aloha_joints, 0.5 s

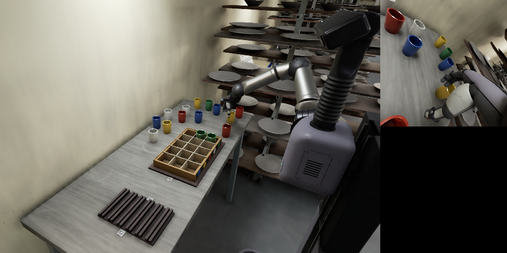R joints 157 54 -6 102 -105 -47 93, 477 -448 111, 0 1 -100, 58 -82 0, 63, tips 12 1 105, 20 77 106, 5 77 106, -9 34 55. Torso joints 769. Base. Camera 145 703 696, 38 -77 -50, -89 -46 4
[2.742, 0.941, -0.098, 1.786, -1.834, -0.820, 1.625, 0.78, 0.012, 0.001, 0.105, 0.020, 0.077, 0.106, 0.005, 0.077, 0.106, -0.009, 0.034, 0.055, 0.769, 0.000, 0.000, 0.000]

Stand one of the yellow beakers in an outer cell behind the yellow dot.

[2.647, 1.042, -0.105, 1.481, -1.721, -0.742, 1.378, 0.79, 0.012, 0.002, 0.105, 0.020, 0.077, 0.106, 0.005, 0.077, 0.106, -0.009, 0.034, 0.056, 0.770, 0.000, 0.000, 0.000]
